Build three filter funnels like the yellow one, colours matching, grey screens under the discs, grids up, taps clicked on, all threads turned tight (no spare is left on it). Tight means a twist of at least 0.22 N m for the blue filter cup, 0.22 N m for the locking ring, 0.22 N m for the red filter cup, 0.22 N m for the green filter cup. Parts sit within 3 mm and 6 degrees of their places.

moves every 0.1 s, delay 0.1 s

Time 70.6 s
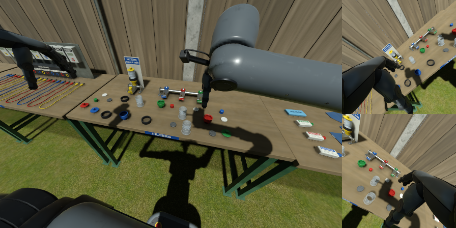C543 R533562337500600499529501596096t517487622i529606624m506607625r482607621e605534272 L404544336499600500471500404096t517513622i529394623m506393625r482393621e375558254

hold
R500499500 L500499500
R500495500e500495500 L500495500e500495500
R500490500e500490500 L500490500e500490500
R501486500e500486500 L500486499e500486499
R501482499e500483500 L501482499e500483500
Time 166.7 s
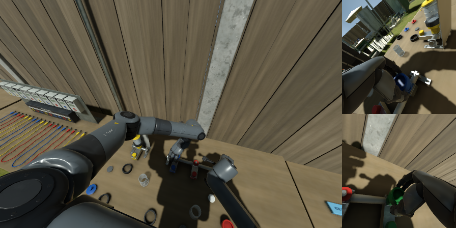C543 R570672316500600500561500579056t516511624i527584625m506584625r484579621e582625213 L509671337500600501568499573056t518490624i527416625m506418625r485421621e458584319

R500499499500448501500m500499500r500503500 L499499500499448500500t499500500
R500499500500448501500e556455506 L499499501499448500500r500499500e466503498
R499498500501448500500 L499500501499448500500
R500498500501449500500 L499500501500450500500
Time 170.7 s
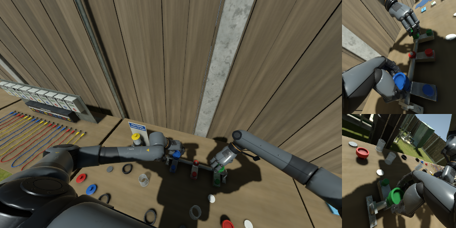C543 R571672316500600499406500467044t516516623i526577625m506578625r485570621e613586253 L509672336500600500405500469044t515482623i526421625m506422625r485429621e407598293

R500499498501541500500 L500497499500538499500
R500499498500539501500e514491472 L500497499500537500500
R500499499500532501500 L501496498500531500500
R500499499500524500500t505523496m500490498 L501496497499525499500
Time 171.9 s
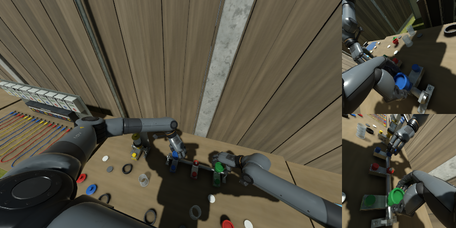C543 R571672315500600499435500576044t515517623i526577625m506578625r485570621e622584227 L509672336501600501436500577044t517483623i526421625m506423625r485429621e427585314

R500499499500516500500 L499497497499515500500
R501499499500511500500t508523495 L499497497499510501500
R501499499500508500500 L498497497500508501500
R501499499501508500500 L498497496500507500500
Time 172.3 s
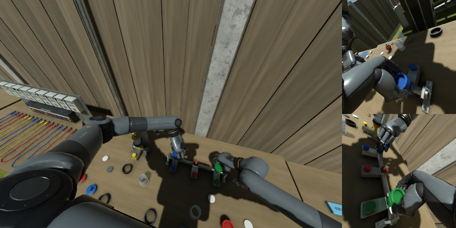C543 R570672315500600499451500587044t514517623i526577625m506578625r485570621e619591220 L509672337501600500452500588044t519483623i526421625m506423625r485429621e433586315

R500499498501508500500 L498497496500507500500
R500499498500498500500 L500499498500499500500
hold
R500499499 Lt499476495m500507498
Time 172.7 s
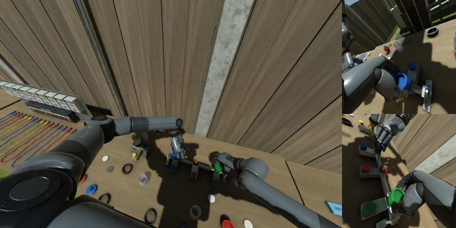C543 R570672316499600500452500588044t515517623i526577625m506578625r485570621e619593219 L509672337501600501454500589044t519483623i526422625m506424625r485429621e434587316

hold
hold
R499499499500503500500t508524495i499485497m500489497 L499498498500509500500
R500499499500505500500 L500499498500518500500t500474494i499515497m500508497
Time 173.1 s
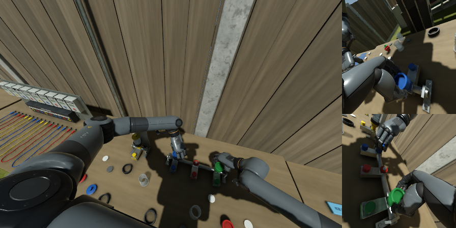C543 R570672316499600500452500588044t516517623i526577625m506578625r485570621e619592220 L509672337501600501455500589044t518483623i526422625m506423625r485429621e433587316

R500499499500506500500 L500499498500522500500
R500499499500506500500 L499499498500522501500
L499499498500517501500t498474494
L498499498500512500500t497473494
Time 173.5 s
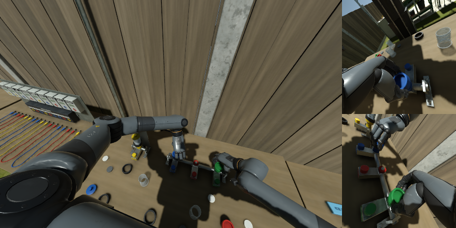C543 R570672316499600499458500591044t515517623i526576625m506578625r485570621e618594218 L510672337501600501482499598044t521483624i526422625m506424625r485429621e440587317

R499499499500500500500 L499499499500500500500m500507498
Lt494474494
hold
Rt510525495m499488497
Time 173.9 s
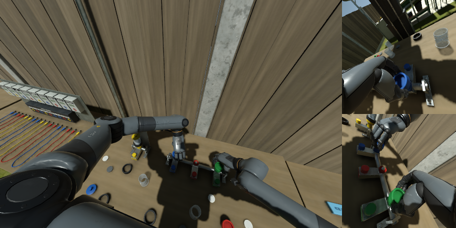C543 R570672316499600499457500590044t515517623i526576625m506578625r485570621e618594219 L509672337501600501482499598044t520483624i526422625m506423624r485429621e441587317

hold
Lt497477495i499514498
L500499499500502500500t498490498i500506499m500503499
L500499499500503500500t500501500i500499500m500499500
L500499499500504500500r500499500
L500499499500504500500t499501500i500498500m500498500r500498500
L500493499t499501500i500498500m500498500r500497500
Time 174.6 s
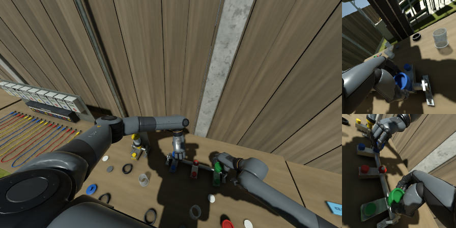C543 R570672316499600499457500590044t515517623i526576625m506578625r485570621e618594219 L510672337501600501485499599048t521485624i527420625m506422624r485429621e442587317

L500484499t499503500i500496500m500496500r500495500
L500477500t498510500i501492500m500491500r499487500
Rt511524495m499489497 L499476500t497511500i501492500m500491500r499487500
L499483500t498507500i500496500r499488499
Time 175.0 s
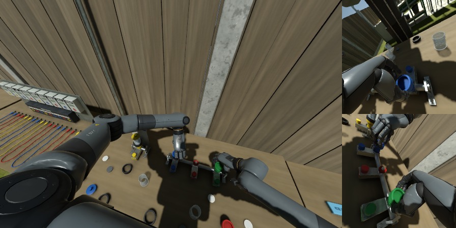C543 R570672316499600499457500590044t515517623i526576625m506578625r485570621e618594219 L510666337501600501487499599057t520489624i527415625m506417625r485422622e440585318

hold
Lt499499500
Rt505524495m499488497
hold
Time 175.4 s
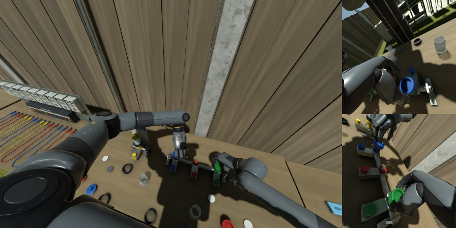C543 R570672316499600499457500590043t520517624i526576625m506578625r485570621e618594219 L510662337501600501487499599068t517496624i527411625m506411624r484410621e439583319

Lt500501500i500499500m500502500r500501500
L499499499t500505500i501494500m500516495r501510499
Rt504524495m499488497 Lt500511500i501488500m500533479r503531488
Lt500515499i501489500m500540459r503545465
Lt500512498i501490499m500525461r502536452
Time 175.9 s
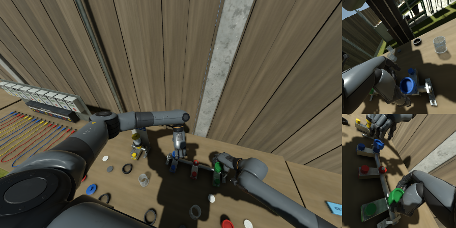C543 R570672316499600499457500590043t520517624i526576625m506578625r485570621e618594219 L510662337501600501487499599068t517504624i528402625m506438611r486434614e439583319

Rt503524495 Lm500511476r501516461
hold
Lm500501495r500500493
Rt503521496i499487498m500489498 Lt500499500i500501500
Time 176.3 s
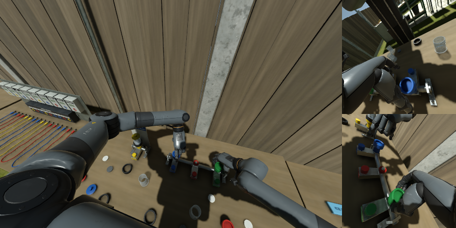C543 R570672316499600499457500590043t519517624i526576625m506578625r485570621e618594219 L510662337501600501487499599070t517513622i529396624m506456578r487459568e439583319

R501499500500502500500t501510499i499494499m500495499 L491501496500498500500t500494502i499506501
Rt500499500i500501500m500501500 L478503490500495500500t500489502i499511501e473495496
R501499499500503500500i500501500r500501500 L464504485500492500500t500485500i499509499
R501499499500504500500t501499500i500502500m500501500r500502500 L455505482499489500500t500487496
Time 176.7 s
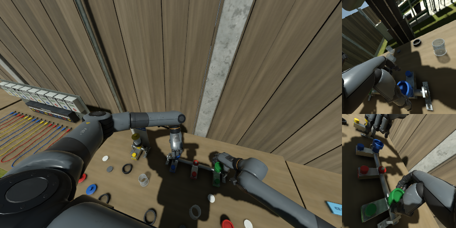C543 R570672316499600499459500591047t518516624i526577625m506580625r485570621e617595219 L503662334501600501482499598057t517505624i528407627m506456575r487460566e434582318

R500491499501502500500t501498500i500501500m500501500r500503500 L450506480499488500500t500490492i499505493
R500478499501499500500t500496500i500503500m500503500r500505500 L449506480499487500500t500489486i499510487
R500469493500493500500t499492500i501508500m500508500r499513500 L449505480500487500500t500492493i499508493
R499466485500486499500t498493500i501507500m500506500r499513500 L449506479500488500500t501494499i500506499m500500498r500500499e458481474
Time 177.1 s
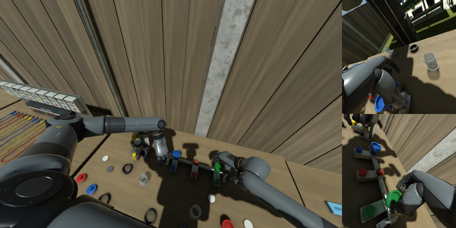C543 R570666315499600500459500591052t519513624i527580625m506583625r485575621e619593217 L482665326501600500464500593034t517488613i527419616m506456575r487460566e412579310

R498477473500482499500i500504500m500502500 L449506479499488500500t500499497i500500496m500500499r500500501e462477473
R497492463500481500500t499499500 L448506480499487500500t500500499i500500499r500500501
R497505457499481500500 L448507482499487500500t500493498i499506498m500500498r500500498
R497511457500481500500 L449508484499488500500t500500497i500501496m500500501r500501500
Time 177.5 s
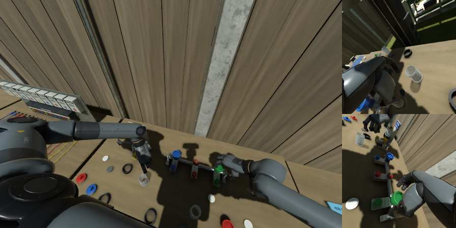C543 R569658303500600500437500578063t517507624i527586625m506587625r484586621e625577214 L460668318501600500447501585031t517485611i527421614m506456574r487460567e395570298

R497515458500481500500 L449512493500488500500t500498500i500502499m500501500r500500499
R497517459499481500500 L449517504500487501500t500505499i501495499m500500502r500500501
R497517460499481500500 L449520510499487501500t500501500i500499500
R497517460500481500500 L449521512499488500500t501495498i500506497m500500498r500500499
